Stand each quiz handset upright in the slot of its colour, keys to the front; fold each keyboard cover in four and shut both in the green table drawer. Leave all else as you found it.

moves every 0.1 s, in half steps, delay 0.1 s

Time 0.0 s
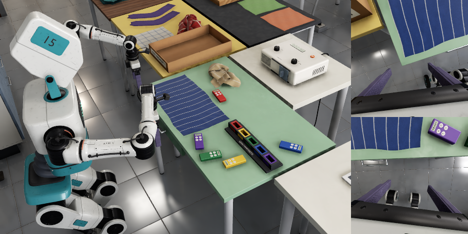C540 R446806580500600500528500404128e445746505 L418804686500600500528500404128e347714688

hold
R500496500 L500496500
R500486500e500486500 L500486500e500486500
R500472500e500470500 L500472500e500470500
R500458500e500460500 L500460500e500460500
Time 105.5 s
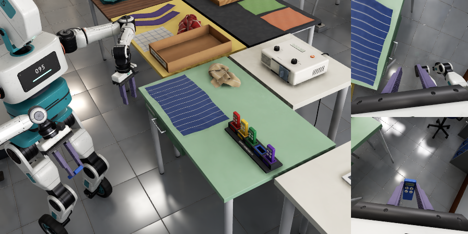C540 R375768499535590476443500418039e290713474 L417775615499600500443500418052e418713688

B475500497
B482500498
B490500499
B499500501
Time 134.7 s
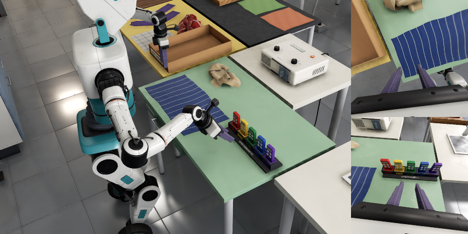C540 R528781547552581527539506408040e445722471 L459775688499600500526500403052e402713736

R404484525478508550500
R404482523477508552500e585550569
R404480523475508551500e588516566
R411478521475508545500e579492559
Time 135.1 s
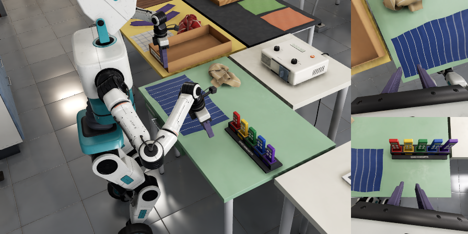C540 R507778552520597511531504405040e458735482 L459775688499600500526500403052e402713736

R445484512484506529500e548490536
Re517496513
R498500501499500504500
hold
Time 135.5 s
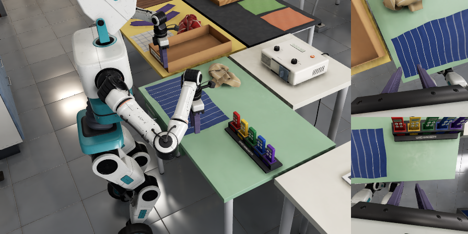C540 R495775554499600499527499404040e469734490 L459775688499600500526500403052e402713736

hold
R500500500 B501500501
B505500511
B512500528
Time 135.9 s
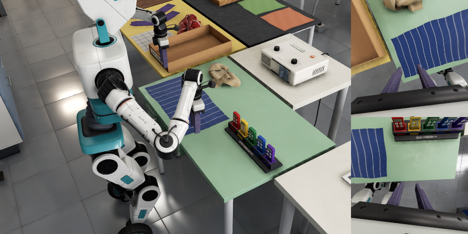C540 R495775555498600499527499404040e469734491 L459775688499600500526500403052e402713736

B520501544
L501502503 B524501553
R501500503 L499500502 B523501552
B518501542
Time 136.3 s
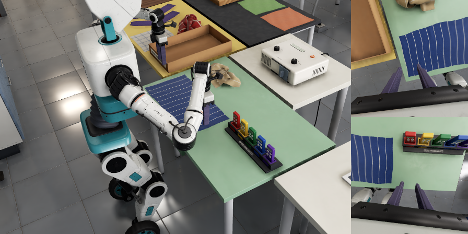C540 R507775570498600499538499408040e488734503 L455775698499600500537500407052e393713738

B511500524
R499500497
L502500496
L501500498
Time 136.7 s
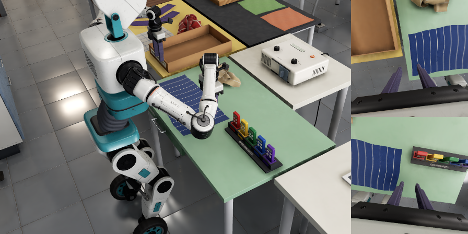C540 R514775581498600498546499411040e502734513 L452775705499600499545500411052e386713740

hold
hold
hold
R495518513500530500497e505492503 L506518496500530500491
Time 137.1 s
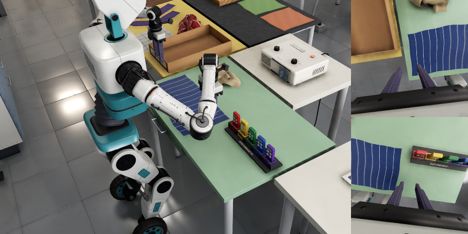C540 R514775581498600498546499411040e501734513 L452775704499600500545500411052e386713740

R492536529501558498496e509486505 L512536495500558500484
R492542534499570497500e512486511 L513544493500568500500
R489542535501570498500e510500516 L513542491499570497500
R489542535503570499500 L513544491498570499500
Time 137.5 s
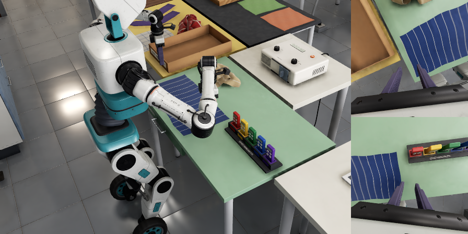C540 R513781585499600498512498401036e503732514 L454781703499600500512500401049e389715739

R489542535503570499500 L513542493500570500500
R490542533501570498500 L513542493501570498500
R490542533501570498500 L513542491501568498500
R490542533501570498500 L515542492501568498500
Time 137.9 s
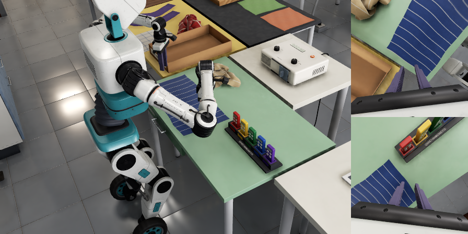C540 R510790593499600499460499408036e504738520 L456790701499600500460499409036e392719739

R490542533501570498500 L514544494500570500500
R490542533503570499500 L513542493498570499500
R491540531503564499500 L511540492499564497500e515506497
R494524520500540500500 L507524495501540498500e510504498
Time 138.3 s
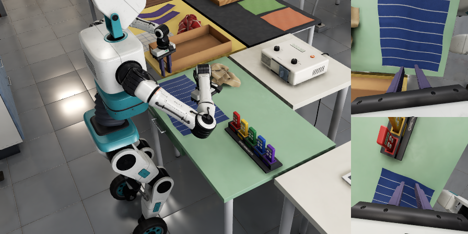C540 R508800600500600500419500441036e503745526 L459800700499600500419499441036e396723738

R496508507 Le503504499
hold
hold
R500532500 L500532500
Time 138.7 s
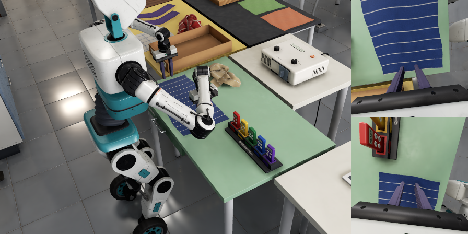C540 R507803603500600500410500456036e502748529 L460803699500600500410500456036e397724737

R500562500 L500562500
R500556500 L500558500
R502532501 L502534501
R500514500 L500514500
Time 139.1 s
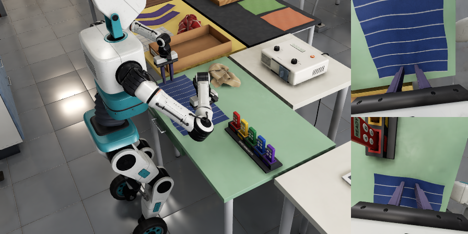C540 R507812603500600499410500456036e500751528 L460812699499600500410499456036e398727736

R500506500501500498490 L498506499500500500490
L497506501
R499506502500500500490 L498506504500500500490
R498506504
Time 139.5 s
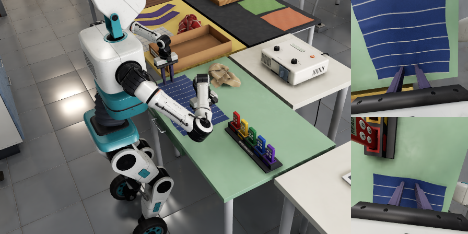C540 R507813603501600500410501456036e500751528 L461813699500600500410500456036e398728736

R498506504500500500490 L497506505
R498506504500500500490 L495506504500500500490
R497506505502500501490 L495506504500500500490
R498506504502500501492 L495506504499500502490
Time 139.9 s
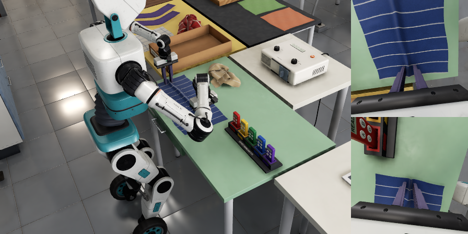C540 R507813603500600500410500456017e500752529 L460813700500600500410500456026e397728736

R496506503500500500492 L497506505499500502492
R498506504 L497506505500500500492
R498506504500500500495 L495506504
R498506504 L495506506500500500495
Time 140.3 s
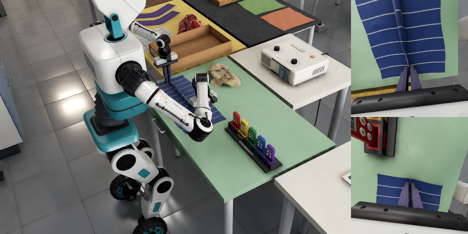C540 R507813604501600500410501456007e500752530 L460813700500600500410500456007e397728737

R496506503
L495506504
hold
hold
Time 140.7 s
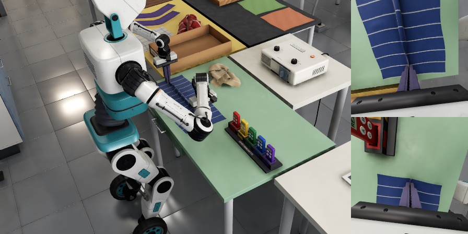C540 R507813605501600500410501456003e500752530 L460813701501600500410501457002e396727737

R497468501 L496468503
R497430501 L496430503
R500410500e531454505 L500410500e497460510
R501410498e543430504 L500410500
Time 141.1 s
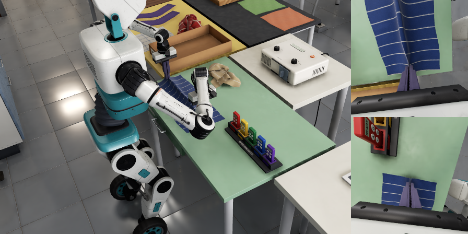C540 R506804605501600501410501456003e502750530 L459804701501600500410501456002e395725738

R503410499e543418504 L503410499
R505410498e538414501 L503412499
R510412498e530414502 L505412498
R512420499e522424500 L509420496501498503500
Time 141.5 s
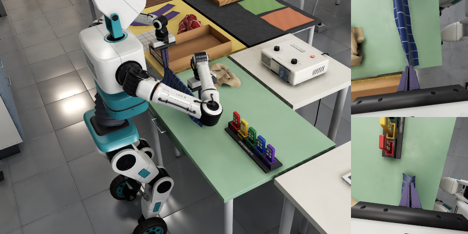C540 R507784605501600500410501456003e510733531 L460784701501600500410501456002e395717739

R513456497499498502500e512452499 L512458495
R511500497e503482495 L507500495
R495532493e495504488 L492532489
R478548486 L476550486
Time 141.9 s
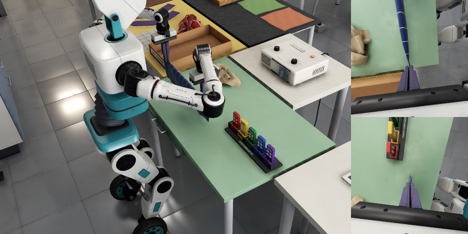C540 R509778604500600500411500455003e513722530 L461778700499600500410500455002e398714739

R463554479 L463554481
R455550477 L455550477
R454548476 L453548474
R452548475 L452548475
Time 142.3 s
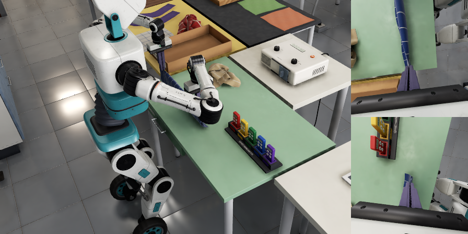C540 R501789600501600500411500455003e511727526 L453789695500600501410500456002e393717739

R452548475 L454548476498498499500
R453548478 L455548477
R456548480 L461548480500500500500
R458548481 L466546483
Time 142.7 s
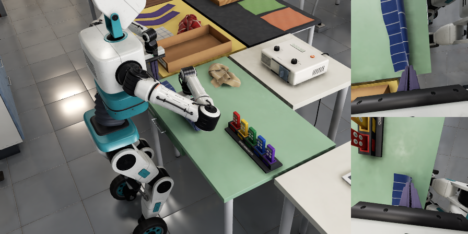C540 R491799595500600500411500455003e507731522 L443799690500600500411500455002e387721739

R459546479 L463546481
R456544480500500500524 L457544478500500500524
R457534478 L454534476
R463524479 L457524478
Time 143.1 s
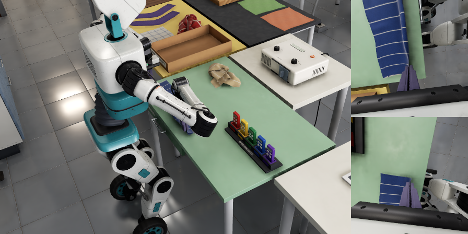C540 R481809590500600500411500455003e504737519 L435809686500600500411500455002e384725738

R480512487 L473512486
hold
hold
L500500500
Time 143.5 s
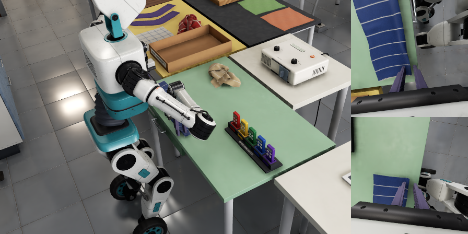C540 R478811588501600500411500455027e502738517 L430811683500600500411500455026e381726737

hold
hold
R516460513 L521460511
R535420524500496500500 L544424520500498500503
R554416525500480500500 L561428517498480499500
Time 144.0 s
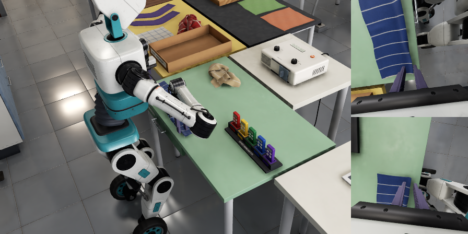C540 R480805590501600500411501455027e503737518 L433805685500600500411500455026e381725738

R567432518500460500500 L567452509498460499506e547488504
R562446498499440502500 L558476496496440500500e549498500
R550454476499426502500 L548494486494426499504
R540458466500420500500 L553502484494420499500
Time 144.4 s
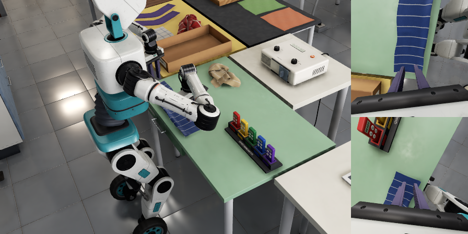C540 R493791591500600500432500427027e507728519 L446797686501600498432499427036e390722738

R534460464501418498500e482456457 L564502490494420499500
R539462468500418500500 L576502496494420499500
R546462476500418500500 L583502500494420499500
R554460483498418499500 L588504500493420501500
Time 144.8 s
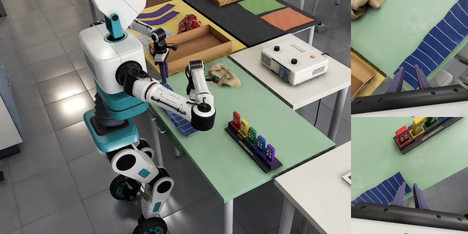C540 R501782584500600501486501401027e503719509 L460797684503600495486495401036e400726737

R557462484498422499500 L589502501492420503500
R551468488500436500500 L589502502492420503500
R539478490500452500500 L587502502492420503500e554508478
R522488496498472499500 L587502502492420503500
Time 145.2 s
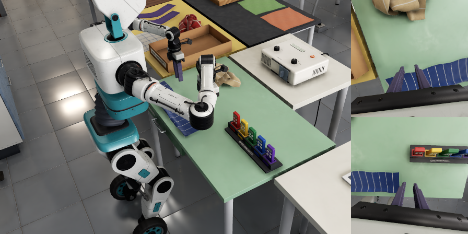C540 R513775581500600501538501407027e502715507 L480798684505599491545490411036e412730732

L589502502492420503500
R500500500 L589502502492420503500
L587502502491422504500
L587502502490422506500
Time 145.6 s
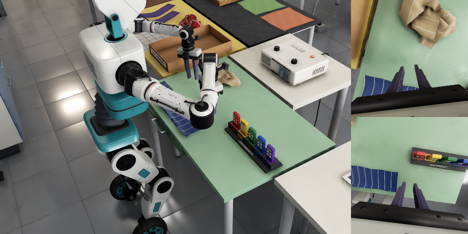C540 R514774581500600500545500411027e502715507 L499798684507599488588488454036e425732725

L587502502488420505500
L587502502488420505500e553494457
L586502503490422506500e554492451
L586500503490422506500e559492442
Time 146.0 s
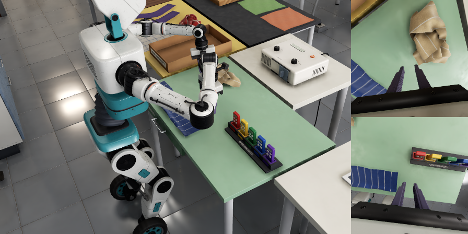C540 R514774581500600500545500411027e502715507 L518799684509598484599493512036e437733716

L580502502490426506500
L555502503494454504500
L526500502499482502500
L510498503501496498500
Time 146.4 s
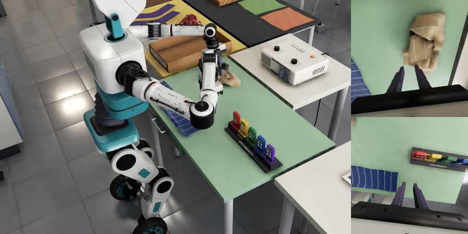C540 R515774581500600500545500411027e502715507 L531799684511598482585500553036e448731703

hold
hold
hold
hold
L507526486501502498497
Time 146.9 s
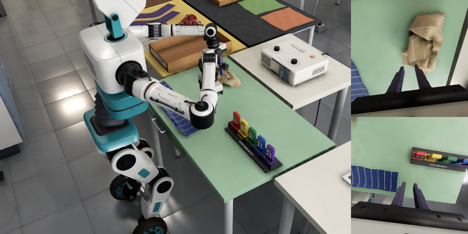C540 R514774581500600500545500411027e502715507 L532799685512598482585499553036e449730702

L513552475501504498500
L511560479501504498500
L505552489
L501538498
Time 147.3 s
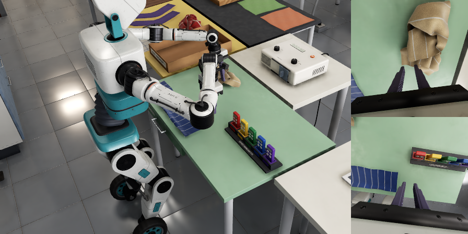C540 R515774581500600500545500411027e502715507 L534808681512598483586499552033e451734697

L500524500
L502512501
L500510500500500500490
L500510500499500502490
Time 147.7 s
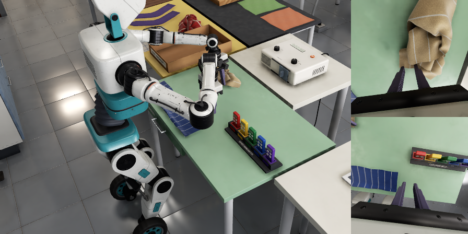C540 R514774581500600500545500411027e502715507 L534813681513598483586497551033e451736695

L499510497499500502490
hold
L497510496499500502490
L498510495499500502490
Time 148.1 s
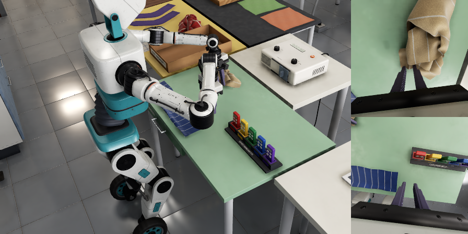C540 R514774581500600500545500411027e502715507 L535813680513598483586497551024e451735695

L500510496499500502490
L500510496
L498510495499500502493
L498510495499500502493
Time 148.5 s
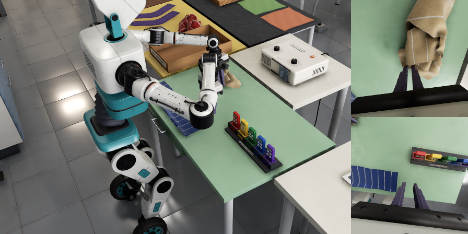C540 R514774581500600500545500411027e502715507 L535813680513598483586497552014e452735694

L496510494
L499510493499500502495
L499510493
hold
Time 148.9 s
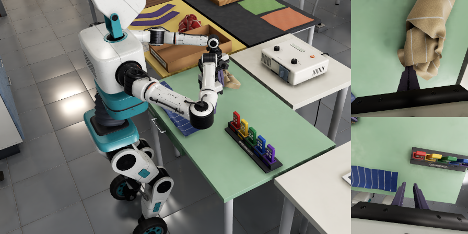C540 R514774581500600500545500411027e502715507 L535813679513598484586497552002e452735693

hold
R504490448 L498462495499520493500
R509480395 L498414495499538484500e471478566
R506474373 L499384497500542478500
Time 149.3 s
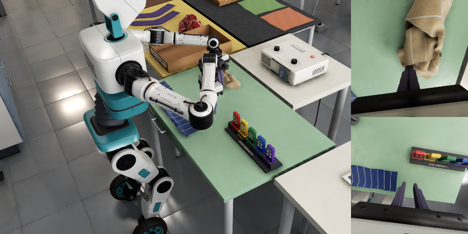C540 R515773577500600500545500411027e499714504 L536810679514597483588495547002e451735695

R506474378 L500384496500542478500
R508478387 L503388495502542479500
R507482403 L504386493505544478500
R502490443 L504386488507546472500e488458532
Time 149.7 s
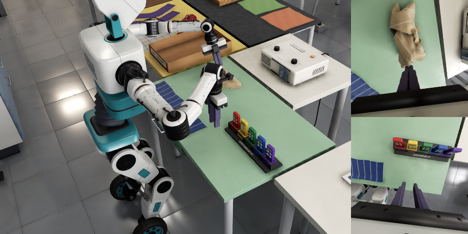C540 R516768550500600501545501411027e477707486 L536785678525594478596479517002e446728708

R500496482 L505388485509550469500
L506390480512552468500
L506390476512550468500
L506388474515548467500
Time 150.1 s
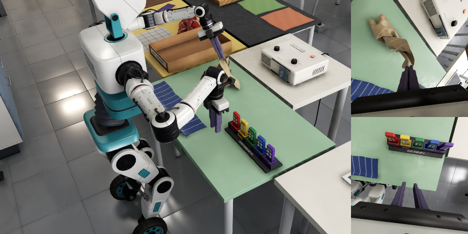C540 R517766543500600500545500411027e471705483 L537761674537589473588457480002e443720714

L506390474517548466500
L506390474518548464500
L506388474519546463500e496458507
L506388476522544462500
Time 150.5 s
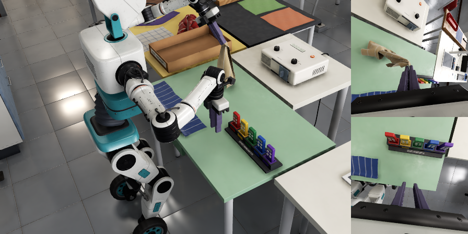C540 R517766543500600500545500411027e472705483 L538736669548582468561443445002e442713716

L506388476524544463500
L509392469526542462500
L510400463526540462500
L511412452526536462500
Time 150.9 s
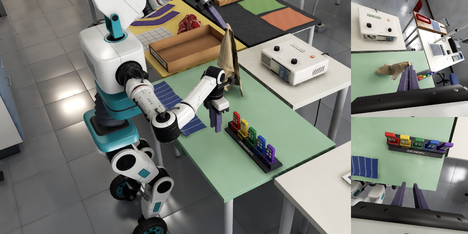C540 R517766543500600500545500411027e472705483 L539712663559572464522443421002e443703715

L513424444525532464500
L517436432524528467500
L518446424522524471500e521470468
L521456419522522471500
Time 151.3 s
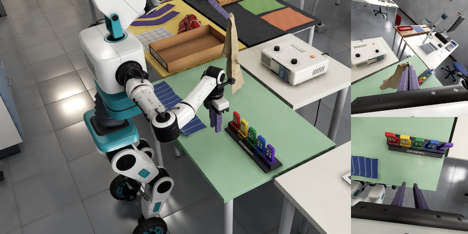C540 R517766543500600500545500411027e472705483 L542695651568562461487458410002e446697711

L522462413523522472500
L522464408523522472500
L520466407523520472500
L518476417523518472500
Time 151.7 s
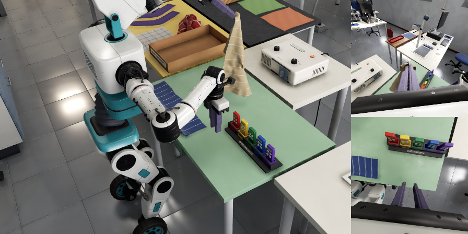C540 R517766543500600500545500411027e472705483 L547686632573555459464480409002e452692701

L513490435522516475500
L498526481514508487500e497508510
L482560527507502499500e485528542
L469570561511498505500
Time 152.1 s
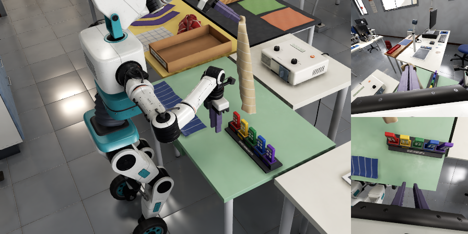C540 R517766543500600500545500411027e472705483 L549685619578548460453501412002e454690695

L462566575516494508500
R501500498 L458558582518492509500
L455552587517494511500
L456550590517494511500
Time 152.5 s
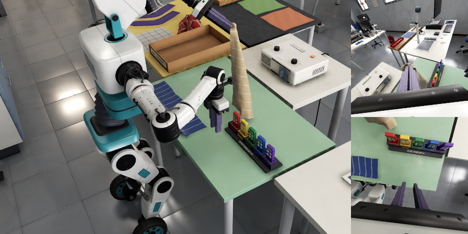C540 R517766543500600500545500411027e472705483 L541699634577555467457508410002e448696708

L455550587517492511500e455502549
L457556584514492512500
L459560580509490513500
L460566578503490517500
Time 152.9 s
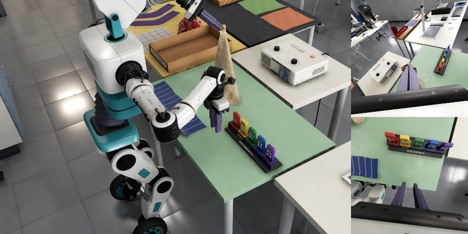C540 R517766543500600500545500411027e472705483 L532710653574564478460515409002e438699720

L464568576500488518500
L463572573500488518500
L463572573498486517500
L462570575498486517500
